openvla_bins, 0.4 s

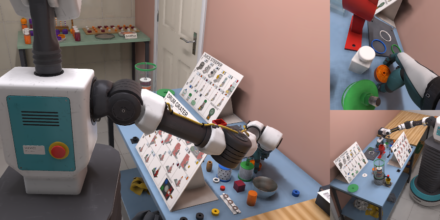R 379 228 1369, -4 89 46, 15 -45 88, 68, tips 15 6 124, 24 88 125, 6 88 125, -10 40 66, -21 39 59. Base. Camera 822, 4 -89 -45

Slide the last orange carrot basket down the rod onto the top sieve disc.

128 128 128 128 128 128 140 128 135 128 128 121 128 128 121 128 128 128 128 128 128 128 128 128 128
